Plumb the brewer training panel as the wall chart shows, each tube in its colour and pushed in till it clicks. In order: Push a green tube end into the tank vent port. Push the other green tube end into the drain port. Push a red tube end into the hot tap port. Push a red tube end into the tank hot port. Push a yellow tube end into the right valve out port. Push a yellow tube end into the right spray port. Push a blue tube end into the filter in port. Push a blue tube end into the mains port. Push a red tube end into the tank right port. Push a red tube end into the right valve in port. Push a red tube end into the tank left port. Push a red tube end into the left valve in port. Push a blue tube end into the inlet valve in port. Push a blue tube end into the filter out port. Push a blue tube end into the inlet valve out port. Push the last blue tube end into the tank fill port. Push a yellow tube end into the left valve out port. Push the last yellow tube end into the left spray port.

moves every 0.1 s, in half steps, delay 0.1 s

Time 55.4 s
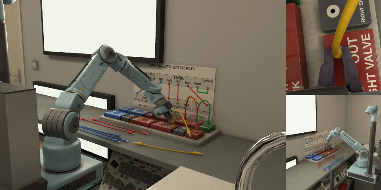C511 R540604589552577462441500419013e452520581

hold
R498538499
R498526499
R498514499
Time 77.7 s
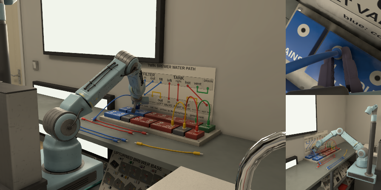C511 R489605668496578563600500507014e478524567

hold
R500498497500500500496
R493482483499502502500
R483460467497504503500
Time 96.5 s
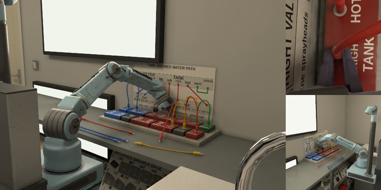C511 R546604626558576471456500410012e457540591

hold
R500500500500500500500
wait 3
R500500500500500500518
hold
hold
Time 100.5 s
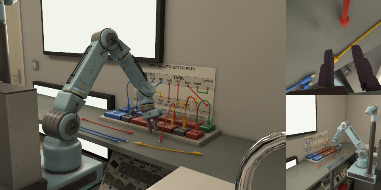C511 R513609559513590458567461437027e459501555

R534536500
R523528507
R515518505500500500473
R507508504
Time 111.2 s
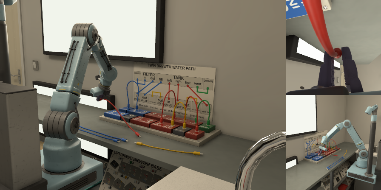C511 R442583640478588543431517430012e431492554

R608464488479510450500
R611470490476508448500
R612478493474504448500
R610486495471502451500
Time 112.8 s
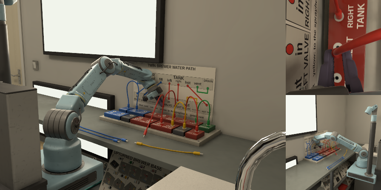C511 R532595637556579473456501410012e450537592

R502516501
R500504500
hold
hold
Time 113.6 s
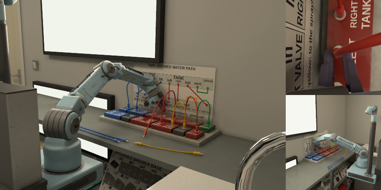C511 R533599637556578472455500410012e450539593

R500514500
R500514500
R500518500
R500524500
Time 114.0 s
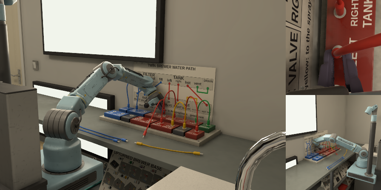C511 R533601637557578472456500410012e450540594

R500534500499500502500
R500540500
R500550500
R498558499
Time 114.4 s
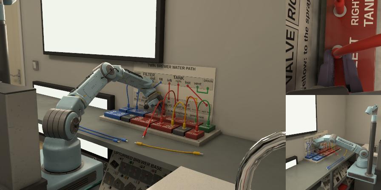C511 R533603637558576472456500410012e449542595

R498556499
R498548499
R498532499
R498514499
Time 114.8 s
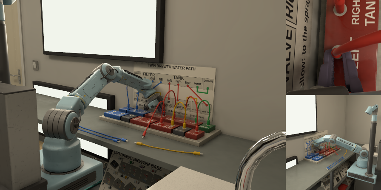C511 R533604637559576472456500410012e449542595

R498504499
R498496499
R498494499
hold
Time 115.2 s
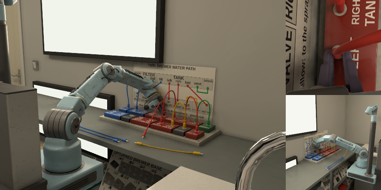C511 R533604637557577472456500410012e450542594

hold
hold
R498500499
hold
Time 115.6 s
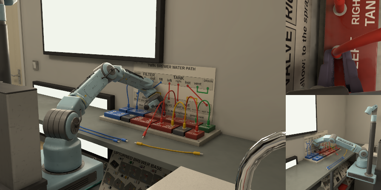C511 R533604637556578472456500410012e450541594

hold
hold
R500500500
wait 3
R500500500500500500518
hold
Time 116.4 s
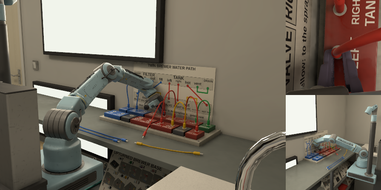C511 R533604637556578472456500410012e450542594

hold
hold
R496496499500500500497
R480478501
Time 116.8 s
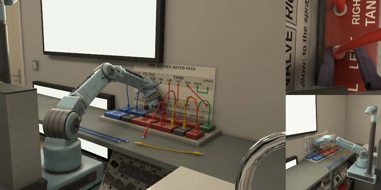C511 R533604637556578472456500410031e450541594

R459458499497496503500
R431440482493488508500
R413434460490480512500
R415446448484474518500
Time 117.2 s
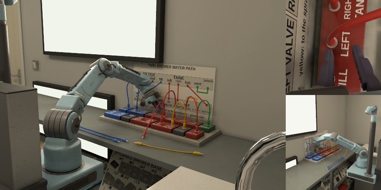C511 R522595635555579473462496408028e440527589

R419456441482470521500
R421462435480466523500
R426470433478464526500
R433480431478464526500
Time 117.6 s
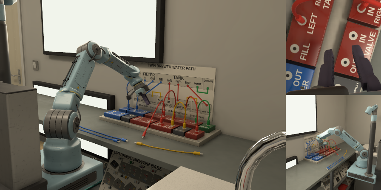C511 R505585622549584475486479403028e431508576

R434486430476464527500
R436492427478464529500
R443500425478464529500
R450510423479464530500
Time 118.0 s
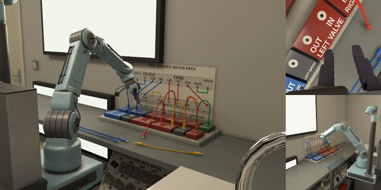C511 R491583606538588473518464408028e429496562

R453520423479466530500
R462534422479466530500
R473548424481468531500
R492560435484472528500
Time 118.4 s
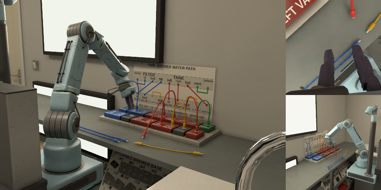C511 R482589589526591468550459424028e432492553

R508564457486478522500
R519554482491484516500
R520536499495492509500
R514516502497496503500
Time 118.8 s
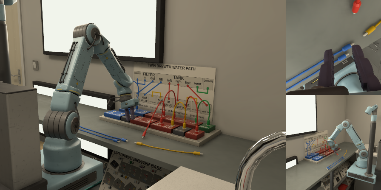C511 R484601581517592464567462436028e438496558

hold
R500500500
hold
R501502498
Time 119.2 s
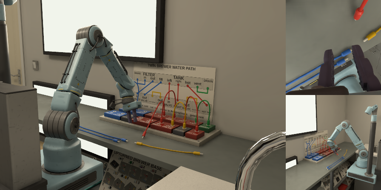C511 R485602581517591463568462437028e439496559

R509510487500502500500
R519520474500504500500
R532520466499506502500
R538520462499506502500
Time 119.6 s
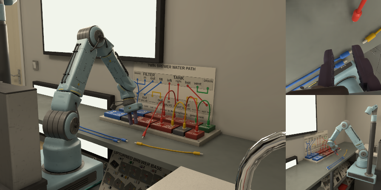C511 R488605578516591462566462435028e442497559

R540528469500506500500
R538536480500506500500
R532536493
R526532501
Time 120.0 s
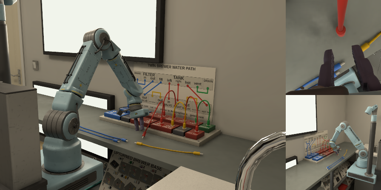C511 R496611572513591461564462433028e449502562

R517522504
R512512505500500500473
hold
hold
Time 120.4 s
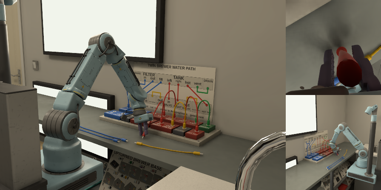C511 R500616573513591461564462433025e452504565

hold
hold
hold
R500496500
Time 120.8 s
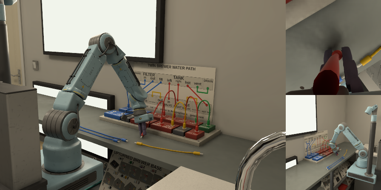C511 R500615573513591461564462433013e451504565

R500478503501500498500
R503456508504502495500
R509432523512504484500
R513420540521506473500
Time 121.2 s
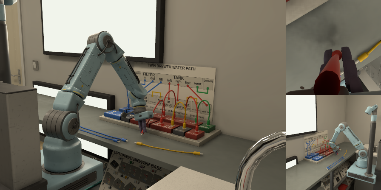C511 R500609574516592464562462431012e447499560

R514420554529508470500
R520428565536508468500
R522444572540508469500
R521458579545508473500
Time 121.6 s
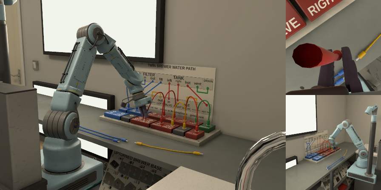C511 R504592587536592483549466419012e438493554

R523480583547508477500
R526498586548510481500
R523522578541508486500
R517540560533506489500
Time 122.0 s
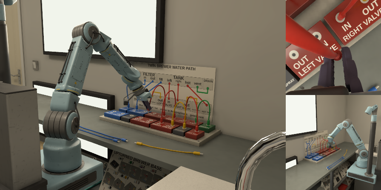C511 R509589605550586511539489408012e435495559

R511544536522504493500
R504538517511502496500
R502522504
hold
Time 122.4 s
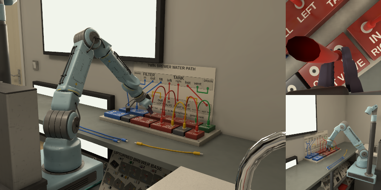C511 R511597612555581521536500407012e434501566

hold
hold
R501510498502500494500
R503516497505500488500
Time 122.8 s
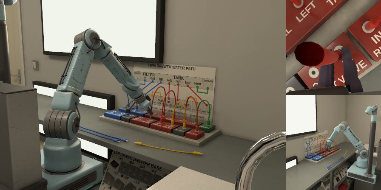C511 R512598611556580522536500407012e433501568

R500516500504500490500
R500512500
R500514500
R500516500
